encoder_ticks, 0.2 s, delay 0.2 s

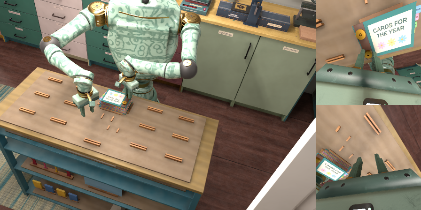R joints 83 41 -81 93 116 -111 42, 511 -219 138, 0 -1 -100, 71 -70 1, 37. L joints 86 4 -102 108 106 -97 90, 311 -46 83, 0 0 -100, -72 -69 0, 21. Torso joints 359. Base. Camera 1417 66 1166, -70 3 -72, -5 99 10
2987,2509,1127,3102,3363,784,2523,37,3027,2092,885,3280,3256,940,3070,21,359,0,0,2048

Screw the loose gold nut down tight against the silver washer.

2987,2509,1127,3101,3362,785,2523,37,2972,2104,931,3281,3251,867,2521,15,359,0,0,2048
